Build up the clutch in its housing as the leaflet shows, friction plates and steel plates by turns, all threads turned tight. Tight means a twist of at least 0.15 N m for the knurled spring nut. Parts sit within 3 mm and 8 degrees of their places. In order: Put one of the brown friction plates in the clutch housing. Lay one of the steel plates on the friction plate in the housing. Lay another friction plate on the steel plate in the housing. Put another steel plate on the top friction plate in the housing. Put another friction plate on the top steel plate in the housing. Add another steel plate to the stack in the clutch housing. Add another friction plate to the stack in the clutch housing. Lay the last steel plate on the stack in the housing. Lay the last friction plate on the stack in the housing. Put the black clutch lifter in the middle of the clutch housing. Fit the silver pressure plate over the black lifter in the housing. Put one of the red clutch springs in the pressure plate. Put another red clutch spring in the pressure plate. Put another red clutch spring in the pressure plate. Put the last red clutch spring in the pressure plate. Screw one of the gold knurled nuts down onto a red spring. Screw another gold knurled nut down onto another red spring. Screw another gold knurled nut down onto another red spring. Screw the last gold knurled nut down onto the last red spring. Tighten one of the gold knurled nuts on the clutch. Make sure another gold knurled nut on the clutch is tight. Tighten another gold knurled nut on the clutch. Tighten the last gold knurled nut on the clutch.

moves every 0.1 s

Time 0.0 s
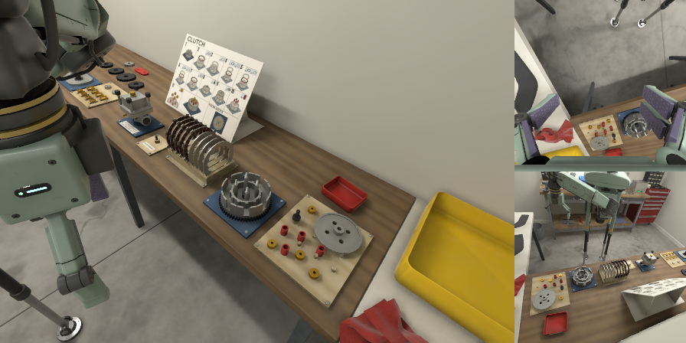C542 R460561286500600500452500588120e427531364

hold
B500499500
B501496501
B503491503
B505486504
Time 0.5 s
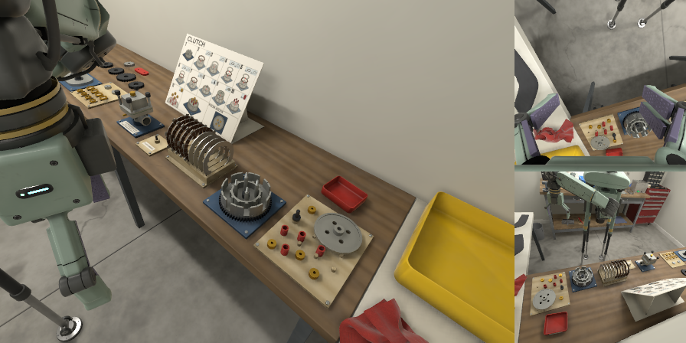C542 R462561285500600500451500587120e429531363

B506482505
B507478506
B508475507
B509471509
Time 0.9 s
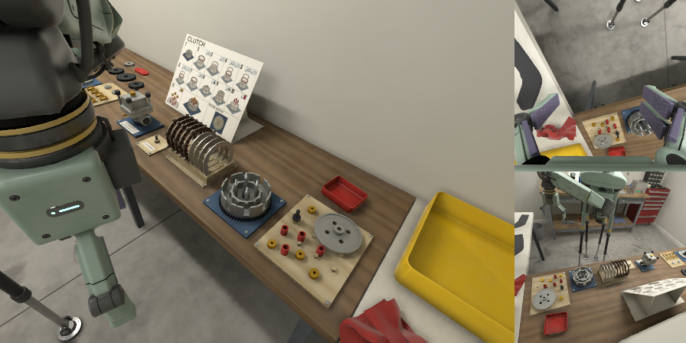C542 R468561282500600500450500587120e433531359

B510467510
B511464510
B513461511
B513460511
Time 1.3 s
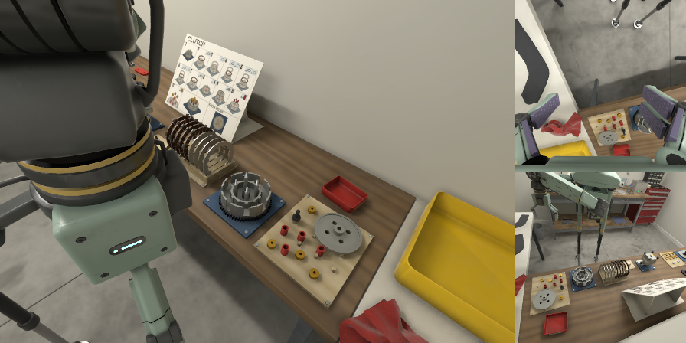C542 R480561276500600500448500585120e443531352

B514458512
B514457513
B514457513
B514455513
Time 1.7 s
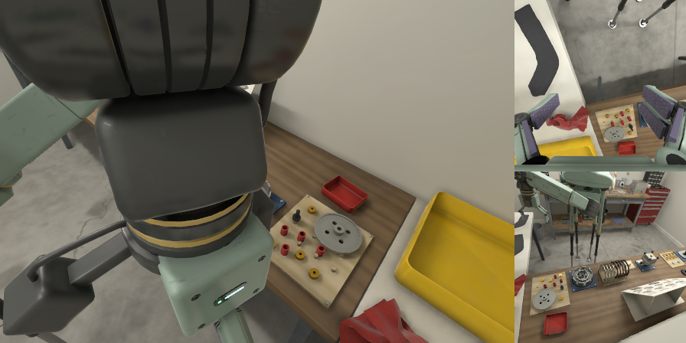C542 R495561269500600500444500583120e455531344

B514456513
B515455513
B514457512
B514458512
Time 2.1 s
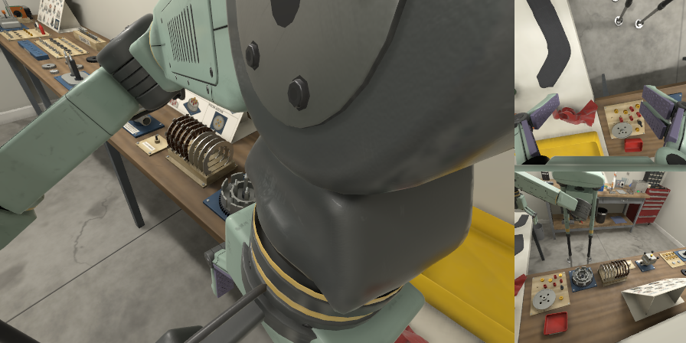C542 R512561262500600500441500581120e470531334

B513460512
B512462511
B511464510
B511467509
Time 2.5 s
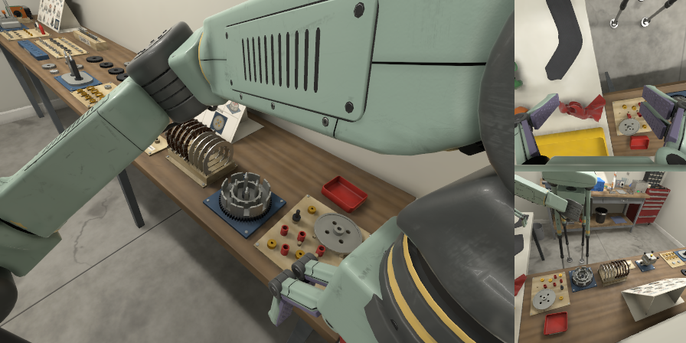C542 R524561258500600500439500579120e478531329

B510470509
B508475508
B507478507
B505482505
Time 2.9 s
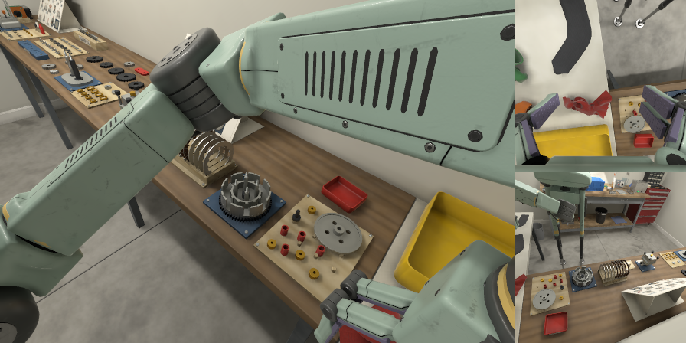C542 R533561254500600500437500577120e486531325

B504486503
B503491502
hold
hold
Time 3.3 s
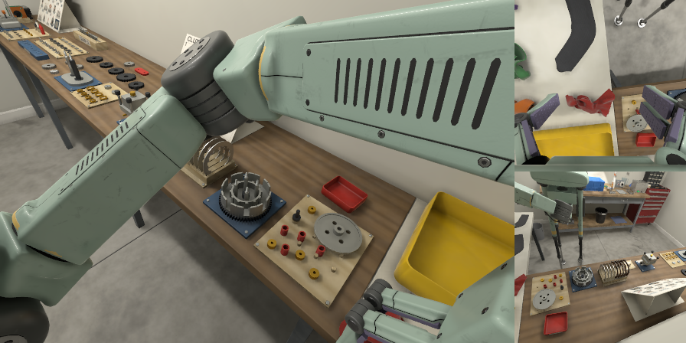C542 R537561253500600500436500577120e489531323

hold
hold
hold
R493503513499493500460
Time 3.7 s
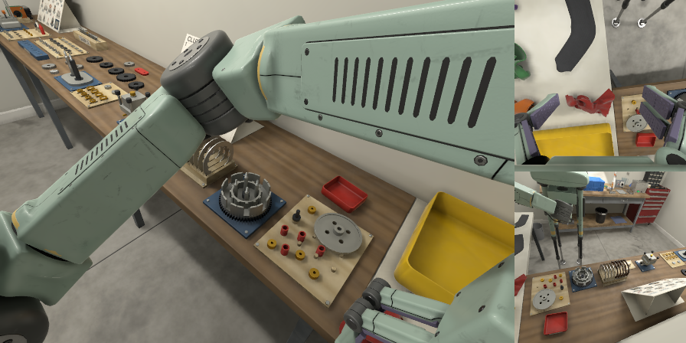C542 R537561253500600500436500577120e488531325

R484505527498484500460
R476508542497476500460
R471510550496471501460
R469511555495469501460
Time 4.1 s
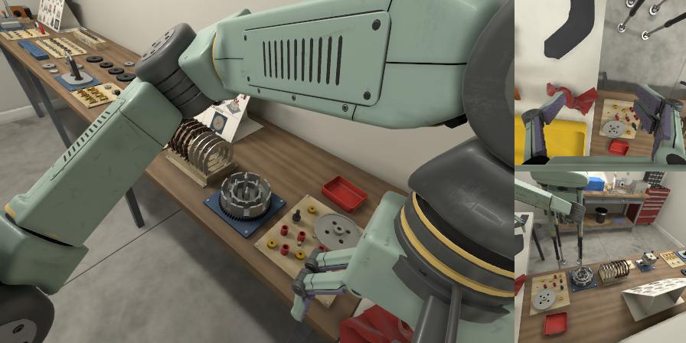C542 R526565272501600495412503548096e468534342

R468511556495468501460
R468511555496468501460
R468511555496469501460e432513525
R467511557496468501460
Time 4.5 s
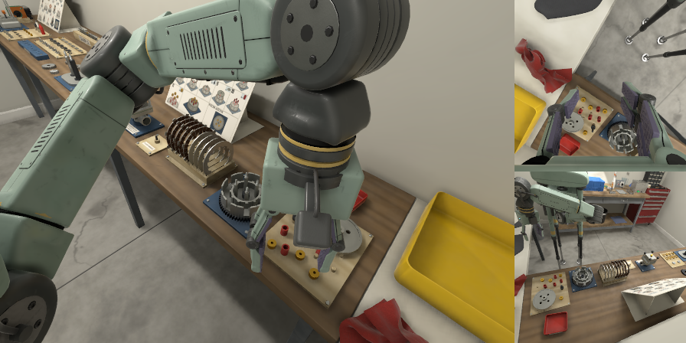C542 R514569292504599490401505509064e446539352

R468510555496468501460
R469511555496468501460
R468511556496468501465
R468511556496468501500
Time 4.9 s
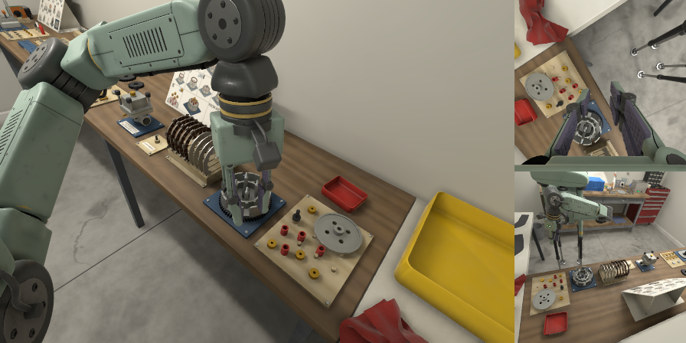C542 R501573316509599486407503463028e418547356

R468511556497468500500
R469511556498468499500e445513486
R468511557498468498500e448511482
R469510556499469497500
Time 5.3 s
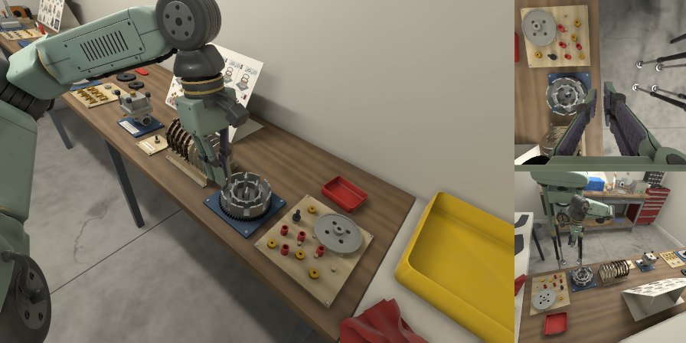C542 R487578340517598487435502424011e394554350

R469511556500469497500
R469511556500468497500
R469511557500468496500
R469511557501468496500
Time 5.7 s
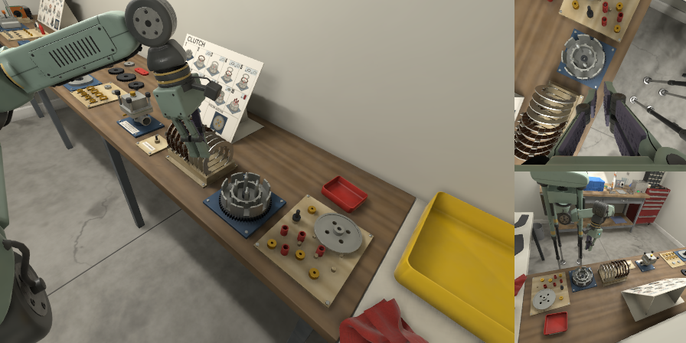C542 R474583363526596496476503403011e378559343

R468511556501468496500
R469510556501468496500
R468511558501467496500
R468511558501467496500
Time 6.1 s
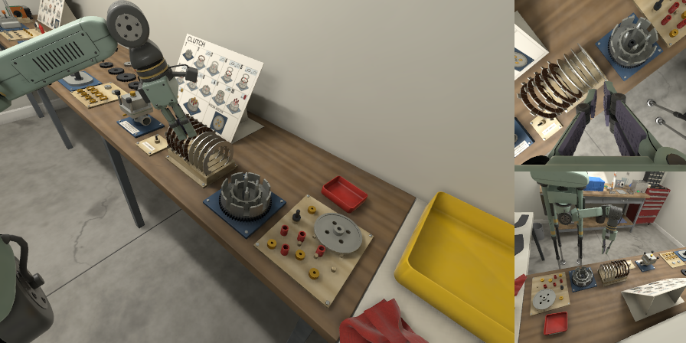C542 R460588387530595510523503403011e370562337

R469510556501468496500
R471510554501470497500
R473510551501472497500
R479507541501477497500
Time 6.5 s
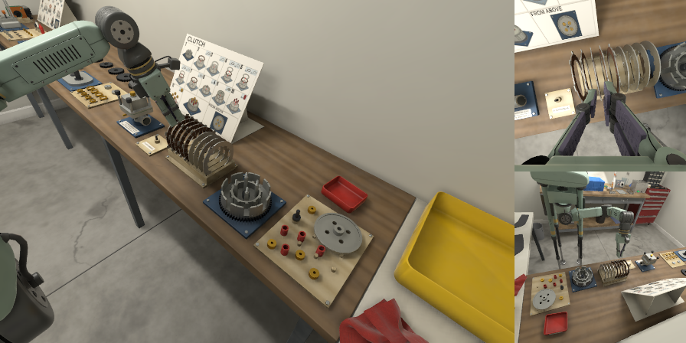C542 R447592410528593523563500422011e369563336

R486505528501484498500
R494502514502492499500
R499500505
hold
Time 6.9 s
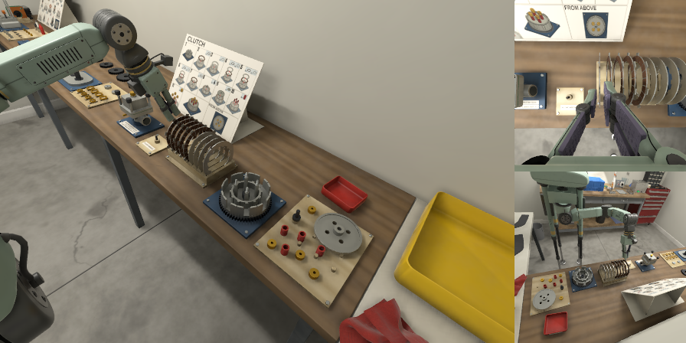C542 R443594418526592528574500433011e369563336

hold
hold
hold
R500506500
R500512500
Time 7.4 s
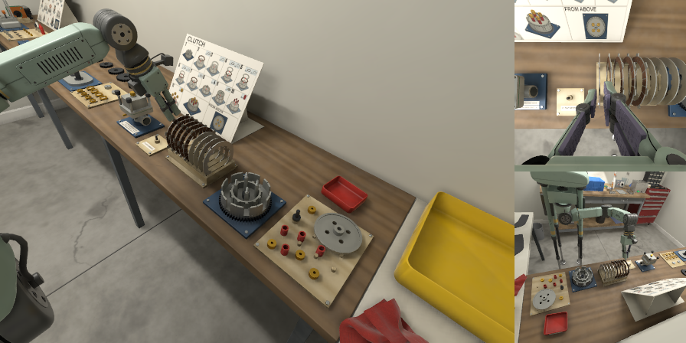C542 R443594418526592528574500432011e369563336

R501516502
R503516504
R504515504
R504512504
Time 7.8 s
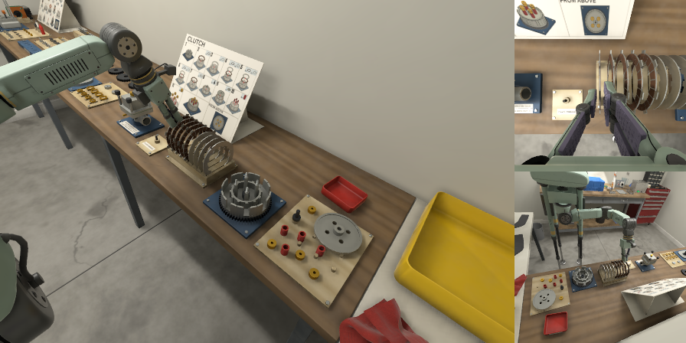C542 R444601419526592528574500432011e369567337

R502507503
R500504501500499500489
hold
hold
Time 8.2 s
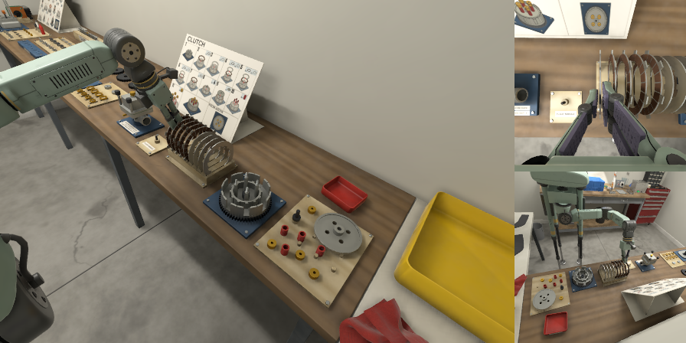C542 R445603420526592529574500433003e370568337

hold
R500485499
R497468497501500499500
R491453490504500497500
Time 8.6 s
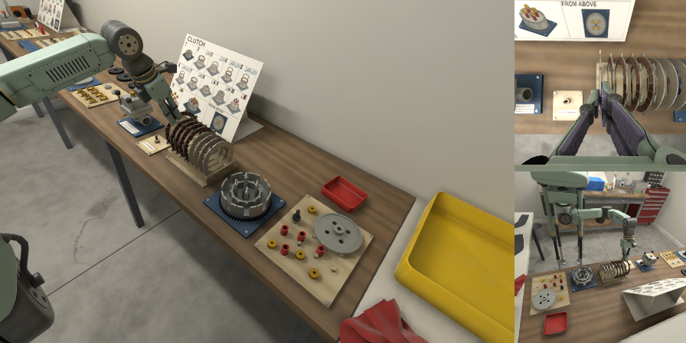C542 R444596419526592529574500433002e370565337

R484447482506500495500
R480442478508501493500
R483445476506500491500
R500460468500498487500
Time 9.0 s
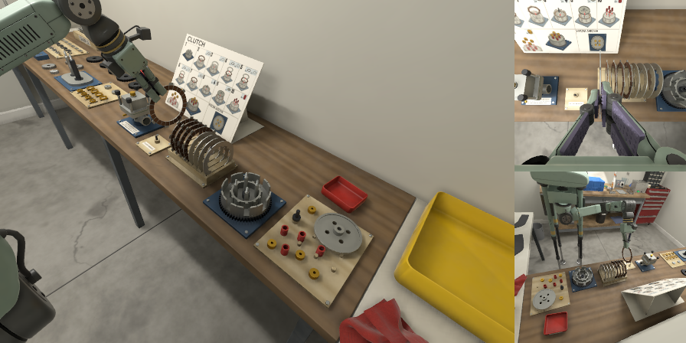C542 R437574411535586538574499433002e361560326

R521477460492497483500
R538495457486496480500
R547505456482495478500
R551512456480495476500
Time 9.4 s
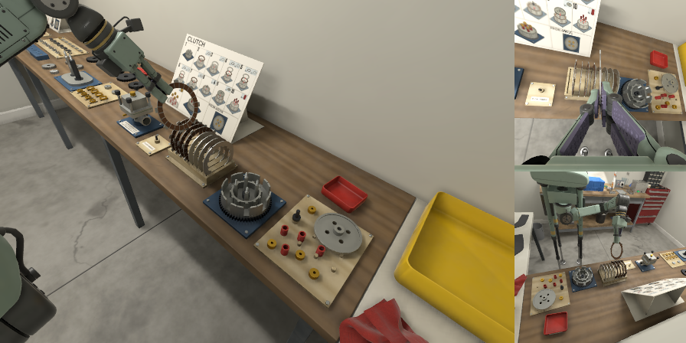C542 R450569393555579528574469440002e358565323

R551517457478495474500
R549525462476494472500
R547533466475494471500
R544538470475494470500
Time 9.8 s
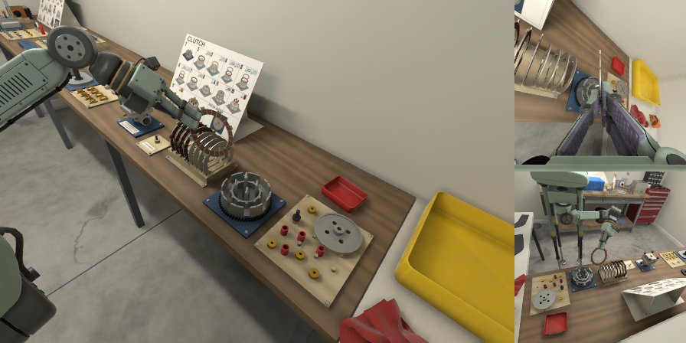C542 R470579377580559511558427464002e357585323

R540541473476494471500
R535545478478494474500
R528548482481495478500
R518541488487497486500
